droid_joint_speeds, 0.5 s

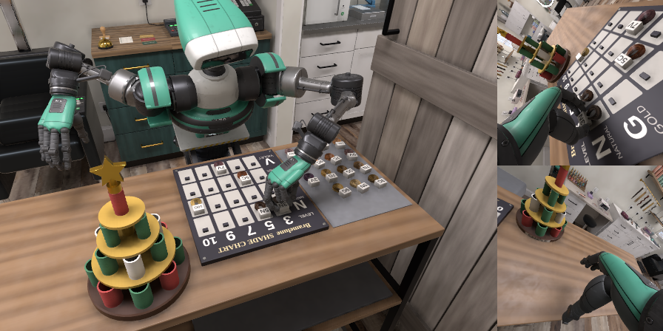R joints 79 131 -32 129 106 -73 35, 367 -436 1024, 1 -1 -100, 92 -38 1, 96, tips 15 -12 123, 21 106 124, 4 106 125, -13 107 122, -28 104 102. L joints 117 35 -90 84 116 -63 -49, 603 33 899, 18 -1 -98, 1 100 0, 23, tips 15 -27 124, 24 -65 125, 6 -65 125, -10 -43 56, -22 -42 51. Torso joints 116. Base. Camera 1183 -272 1503, -75 28 -60, 35 94 0

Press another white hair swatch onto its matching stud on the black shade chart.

[0.00, 0.00, 0.00, 0.00, 0.00, 0.00, 0.00, 0.00, 0.000, 0.000, 0.000, 0.000, 0.000, 0.000, 0.000, 0.000, 0.000, 0.000, 0.000, 0.000, 0.000, 0.000, 0.000, 0.00, 0.01, 0.01, 0.01, 0.00, 0.00, 0.00, 0.73, -0.003, 0.032, 0.007, 0.001, -0.014, 0.003, 0.001, -0.016, 0.005, 0.000, 0.000, 0.000, 0.000, 0.000, 0.000, 0.000, 0.000, 0.000, 0.000]
